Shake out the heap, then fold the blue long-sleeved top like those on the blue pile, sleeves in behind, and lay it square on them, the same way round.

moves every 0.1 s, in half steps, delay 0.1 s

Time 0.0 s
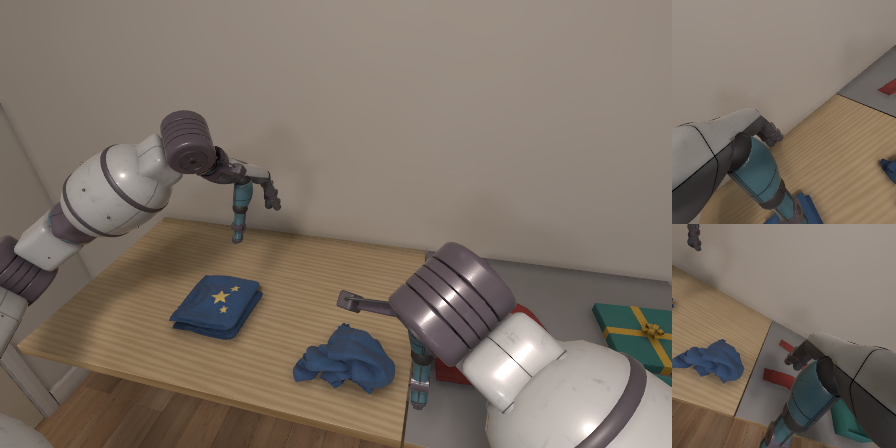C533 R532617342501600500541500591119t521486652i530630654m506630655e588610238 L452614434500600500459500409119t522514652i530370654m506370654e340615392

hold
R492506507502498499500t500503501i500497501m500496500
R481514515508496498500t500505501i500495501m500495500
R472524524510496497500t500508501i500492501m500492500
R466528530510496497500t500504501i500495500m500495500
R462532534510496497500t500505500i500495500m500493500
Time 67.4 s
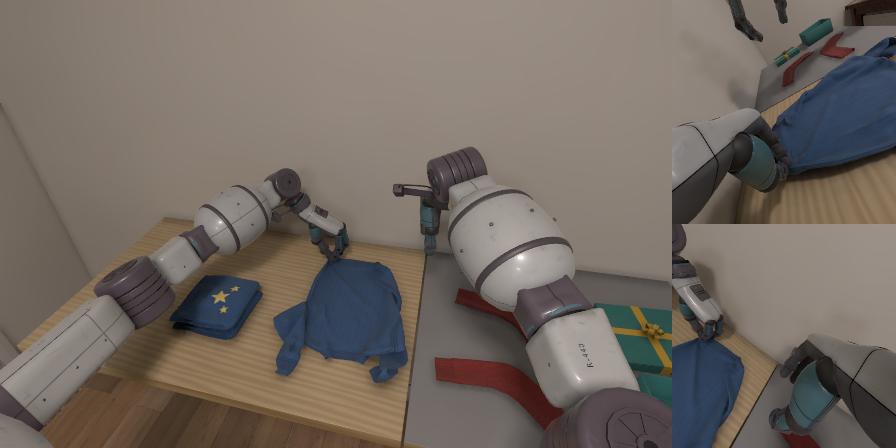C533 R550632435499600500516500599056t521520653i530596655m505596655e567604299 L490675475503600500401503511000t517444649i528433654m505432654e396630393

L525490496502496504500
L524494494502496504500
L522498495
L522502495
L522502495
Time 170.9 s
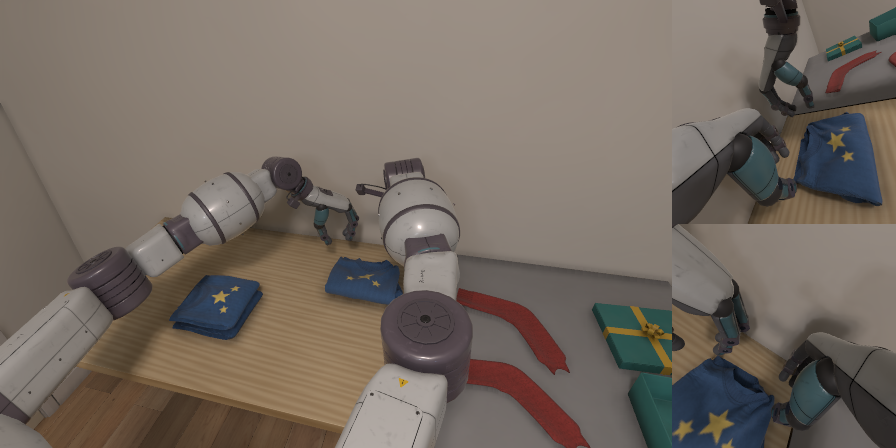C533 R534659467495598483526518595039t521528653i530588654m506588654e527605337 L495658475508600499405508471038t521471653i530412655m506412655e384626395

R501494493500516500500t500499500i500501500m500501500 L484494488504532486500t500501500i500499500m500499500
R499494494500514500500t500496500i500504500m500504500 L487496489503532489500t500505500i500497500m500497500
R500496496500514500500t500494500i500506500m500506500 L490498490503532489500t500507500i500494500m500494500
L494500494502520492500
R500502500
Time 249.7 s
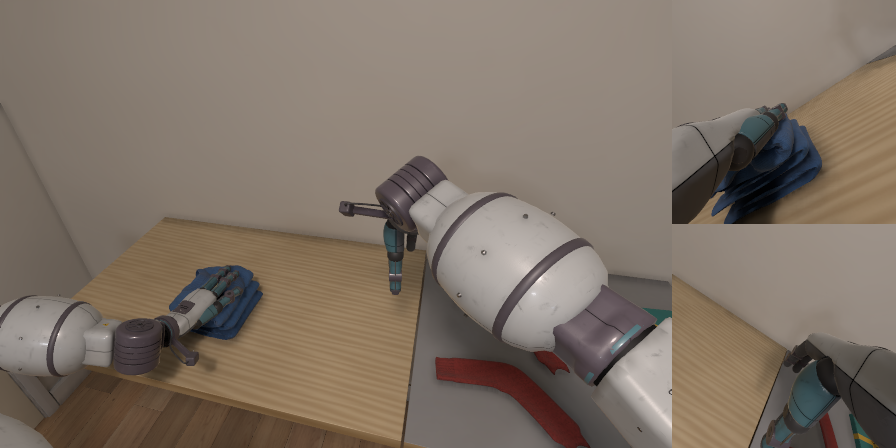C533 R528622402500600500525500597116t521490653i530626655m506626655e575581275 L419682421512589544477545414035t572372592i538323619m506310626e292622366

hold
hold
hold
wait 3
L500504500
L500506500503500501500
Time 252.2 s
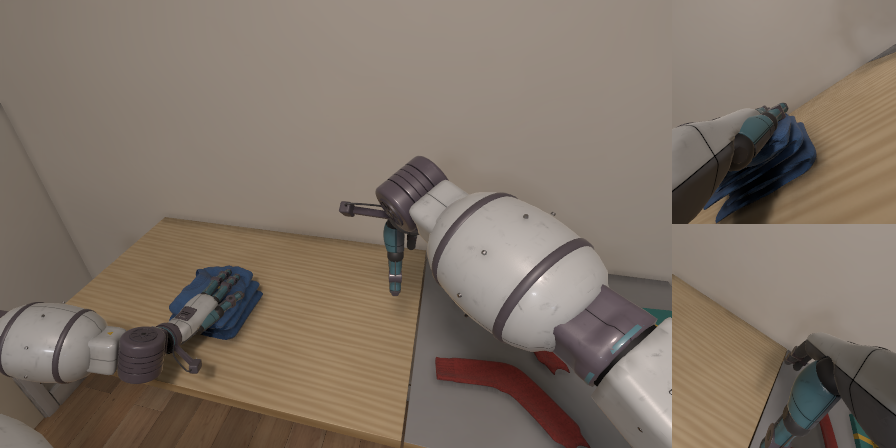C533 R528622402500600500525500597119t521487652i530630654m506630655e575581275 L419685421512587547477549416035t574372592i538323619m506311625e293624367

L500476500497500499500t497499500i500500501m500501502
L500472500m500500502
L500470500t499500500m500499500
L500470500t499500500
L500468500498500501500i500500499
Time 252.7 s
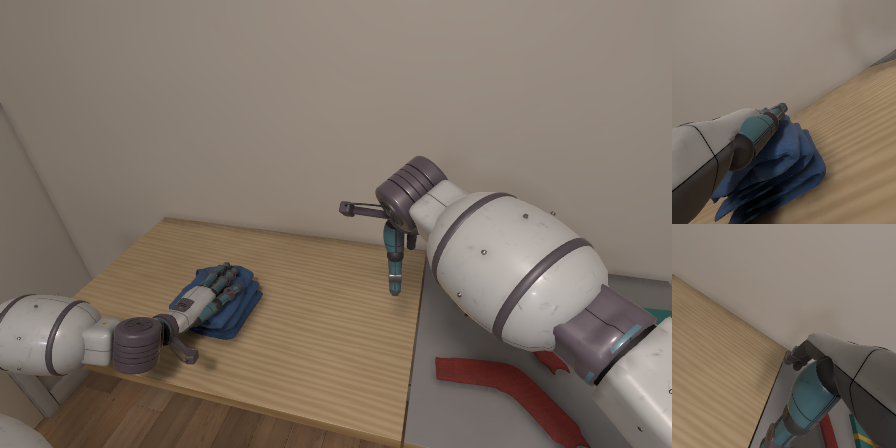C533 R528622402500600500525500597119t521487652i530630654m506630655e575581275 L419679421513588546477547415035t572372591i538323620m506311626e292621366

L496464500492500502500
L489460501488500504500
L484456504489500504500e483474486
Re501504502 L478452505490500503500e479472482
L472450506489500501500
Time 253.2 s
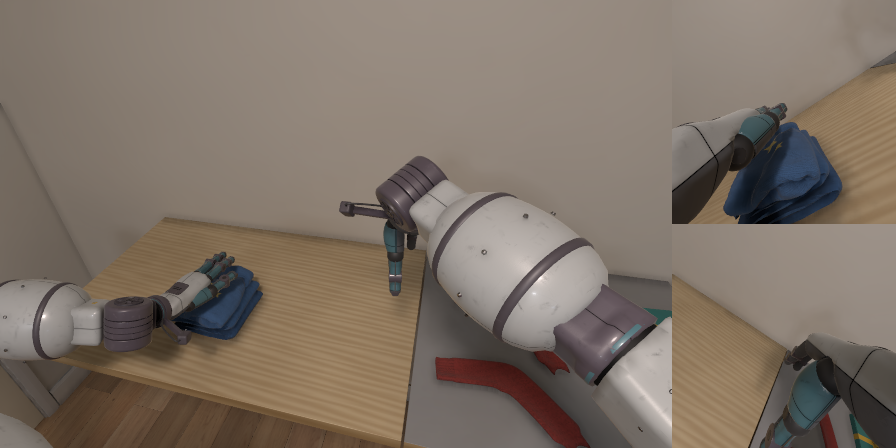C533 R528622402500600500525500597119t521487652i530630654m506630655e575581275 L417669422510591540476541412035t572372591i538323619m506310626e290616364

L467450506488500502500
L462446509488500504500
L460446510488500504500
R500500500 L460448510488500502500
L462450509488500502500
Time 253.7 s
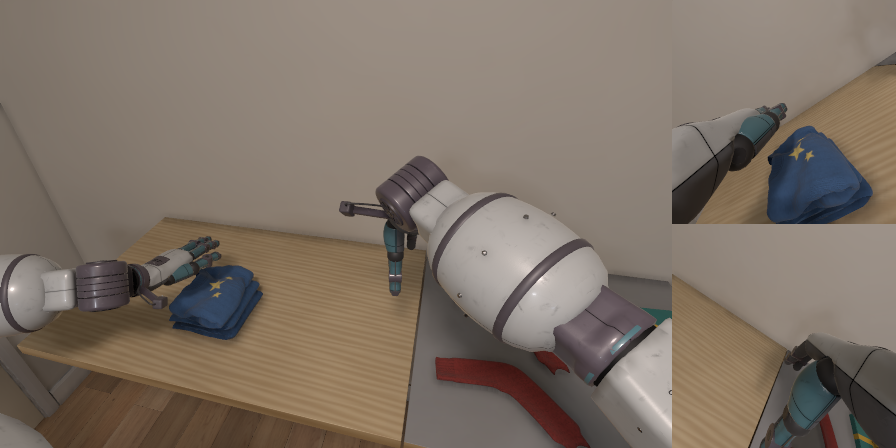C533 R528622402500600500524500597119t521487652i530630654m506630655e575582275 L407655423508595530475531408035t572372591i538323619m506310626e283612357

L462452509489500504500
L463456511488500504500
L466460509490498503500
L474468507492498502500
L488484502494500501500
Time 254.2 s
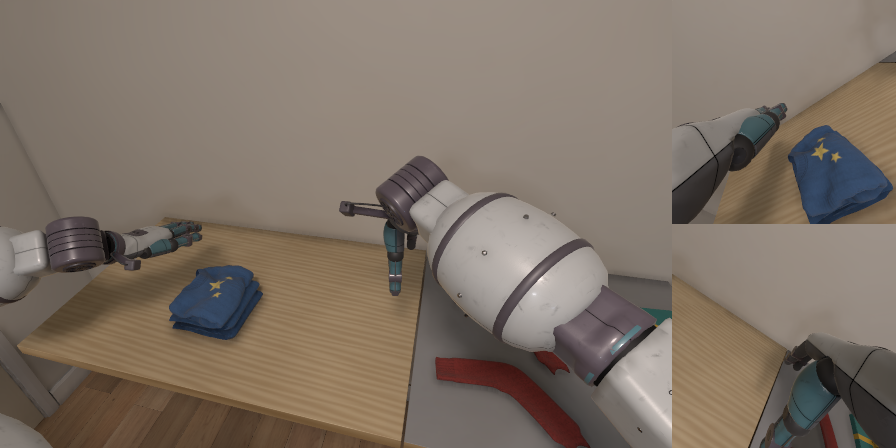C533 R528622402500600500525500597119t521487652i530630654m506630655e575582275 L397643425505598519475520405035t572372591i538323619m506310626e278609351

L496496502
hold
hold
hold
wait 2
L484494500
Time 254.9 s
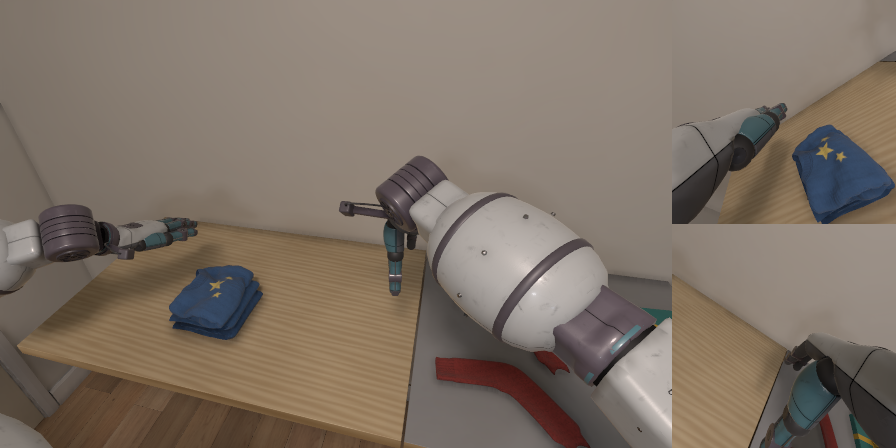C533 R528622402500600500525500597119t521487652i530630654m506630655e575582275 L395641425505599517474517405035t572372591i538323619m506310626e278609351

L467488498498500501500
L451482497496500502500
L444478498496500502500
L437476498496500500500
L435474497496500500500
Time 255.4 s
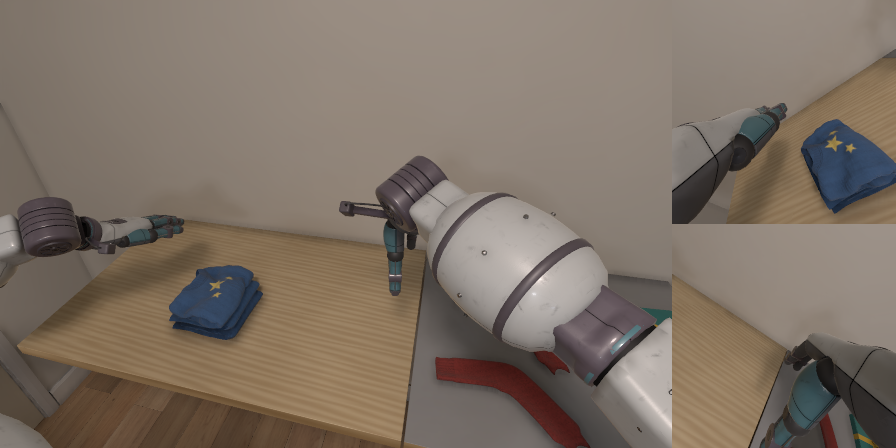C533 R528622402500600500524500597119t521487652i530630654m506630655e575582275 L386637425504599515474515405035t572372591i538323619m506310626e273610345

L435474497496500502500
L435474497496500502500
L437476498496498500500
L443478499494498501500
L452480499
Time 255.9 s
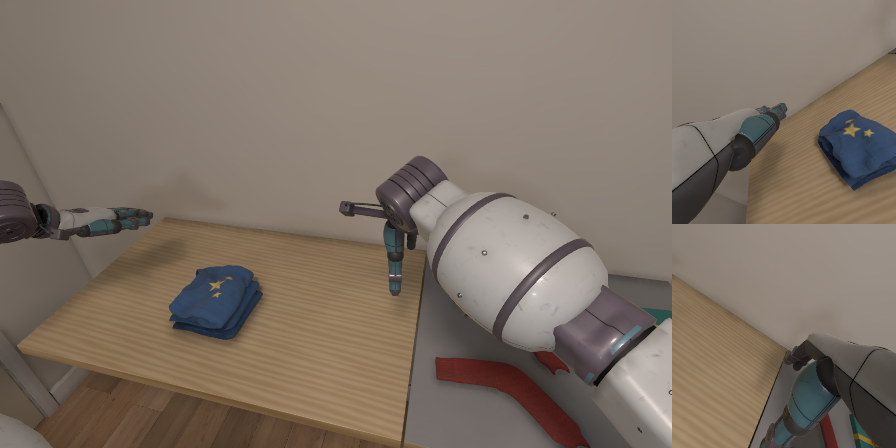C533 R528622402500600500525500597119t521487652i530630654m506630655e575582275 L369630424503599511474512404035t572372591i538323619m506310626e266613333

L461484499496500502500
L477492499
L493498499
hold
hold
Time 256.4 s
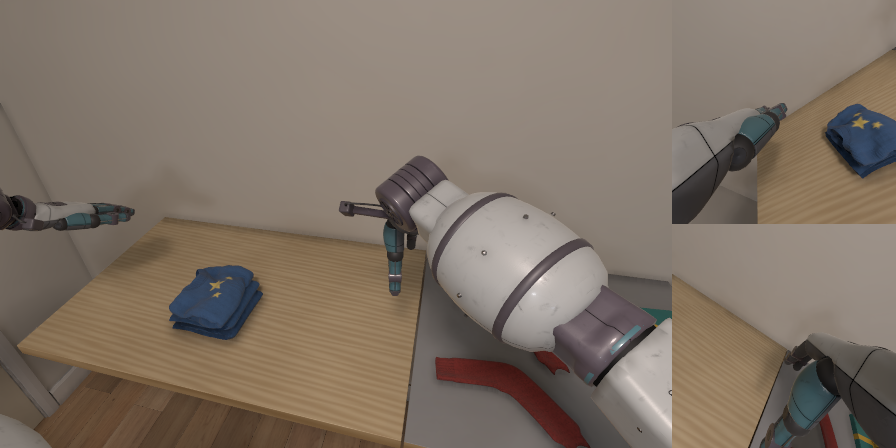C533 R528622402500600500525500597119t521487652i530630654m506630655e575582275 L360627423503600509474509404035t572372591i538323619m506310626e264614329

hold
hold
hold
hold
hold
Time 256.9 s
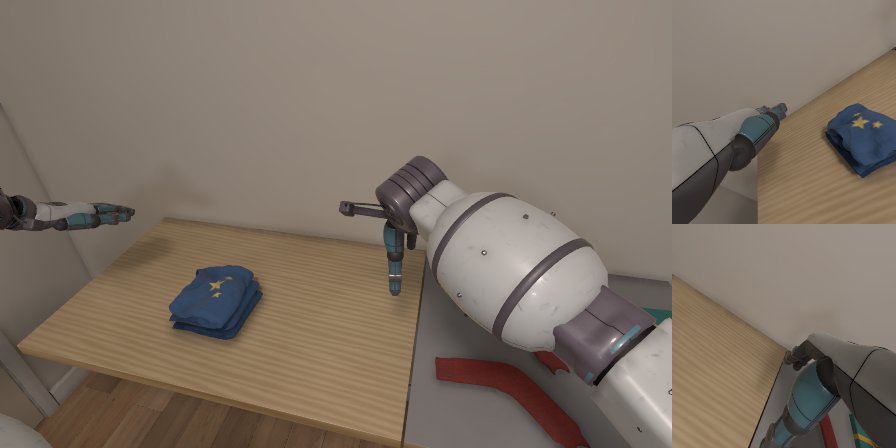C533 R528622402500600500525500597119t521487652i530630654m506630655e575582275 L360627423502600509474509404035t572372591i538323619m506310626e264614329

hold
hold
hold
hold
hold
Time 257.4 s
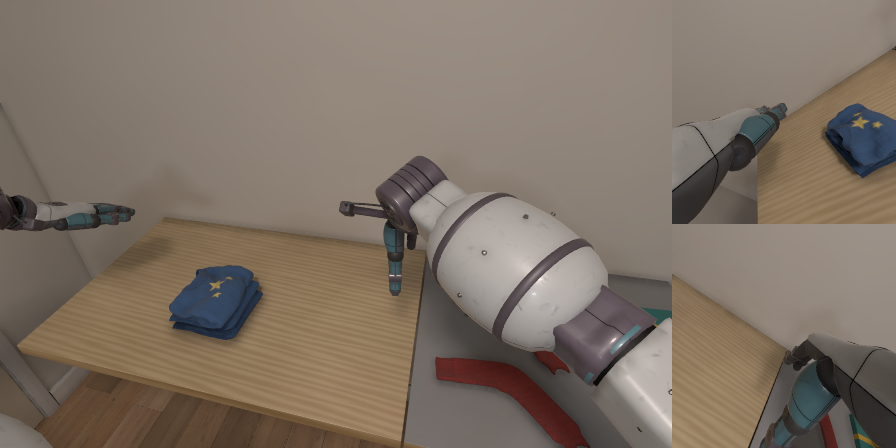C533 R528622402500600500525500597119t521487652i530630654m506630655e575582275 L360627423502600509474509404035t572372591i538323619m506310626e264614329

done
